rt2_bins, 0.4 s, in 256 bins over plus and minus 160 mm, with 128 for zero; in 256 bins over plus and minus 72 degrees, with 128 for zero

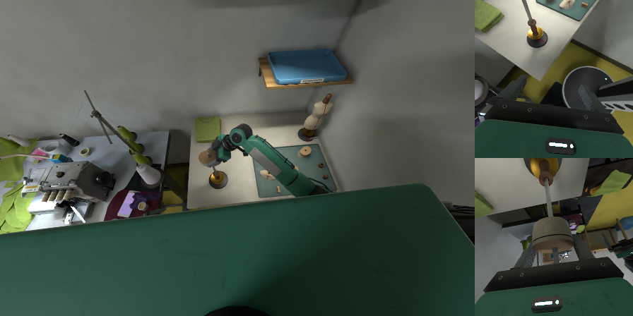R 500 63 275, 2 69 -73, -100 4 0, 72. L 247 254 206, 39 -54 -74, -89 -42 -16, 110. Base. Camera 118 -24 915, 49 -5 -87, -12 -99 -1

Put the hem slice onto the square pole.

0 128 125 61 128 128 128 111 128 128 128 128 128 128 0 128 128 128
